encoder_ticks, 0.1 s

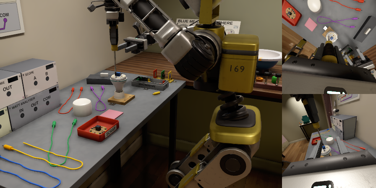R joints 67 78 -76 107 -7 43 -95, 447 -191 211, 30 95 -9, 95 -30 2, 46. L joints 131 -5 -112 65 -43 88 83, 432 -69 274, 1 0 -100, 38 -92 0, 31. Torso joints 337. Base. Camera -81 1010 496, 32 -87 -36, -94 -34 -1
2809,2937,1189,3269,1965,2542,964,46,3535,1987,770,2784,1558,3050,2997,31,337,0,0,2048

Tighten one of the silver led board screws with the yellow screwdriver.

2808,2937,1189,3269,1965,2542,964,46,3527,1991,772,2796,1549,3041,2983,0,338,0,0,2048
